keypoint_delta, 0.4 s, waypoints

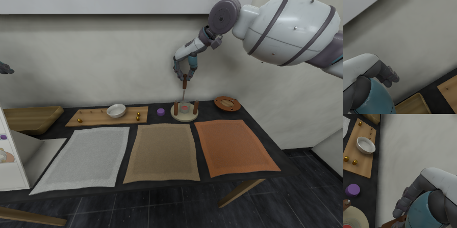R 65 233 526, 8 98 19, -93 0 38, 9, tips 22 42 153, 30 70 154, 6 73 155. L -597 156 347, 0 100 0, 9 0 -100, 119, tips 21 13 152, 30 -130 154, 6 -130 154. Base. Head -5 42. Camera 415, 0 67 74, 100 0 0

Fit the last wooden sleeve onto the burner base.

R502502503486502496504502489t500510497i500495498m500495498 L500500500
